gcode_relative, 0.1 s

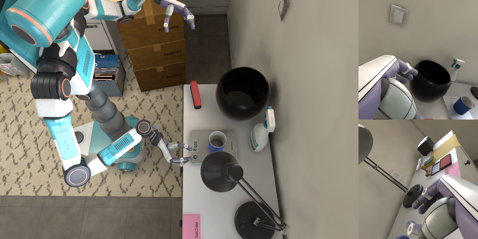R 496 -337 149, 99 2 -14, 0 -99 -13, 23, tips 15 29 122, 21 66 123, 4 66 123, -13 66 119, -28 68 108. L 461 158 360, 13 -83 -55, -98 -19 4, 93, tips 15 10 122, 21 -103 119, 4 -105 123, -13 -106 119, -28 -101 98. Camera 507 -636 1168, -5 41 -91, 100 1 -5

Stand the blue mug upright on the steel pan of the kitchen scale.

T1 G91 G1 X-1.8 Y0.3 Z4.5
